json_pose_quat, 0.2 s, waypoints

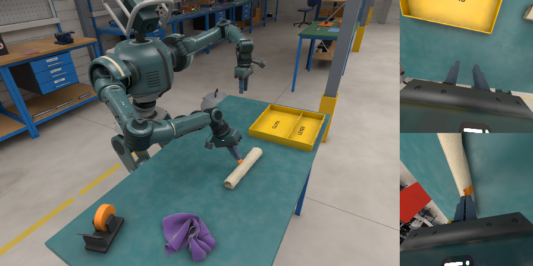R 515 -42 62, 45 17 -88, -89 5 -45, 2. L 380 301 202, 1 0 -100, -5 -100 0, 32. Base. Camera 846 -793 693, -48 70 -53, 84 54 -5
{"right": {"position": [0.515, -0.042, 0.062], "rotation": [0.228, -0.683, 0.687, -0.101], "gripper": 0.002}, "left": {"position": [0.380, 0.301, 0.202], "rotation": [0.002, 1.000, -0.025, 0.003], "gripper": 0.032}, "base": [0.000, 0.000, 0.000]}

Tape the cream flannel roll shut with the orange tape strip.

{"right": {"position": [0.526, -0.042, 0.061], "rotation": [0.162, -0.684, 0.710, -0.025], "gripper": 0.003}}
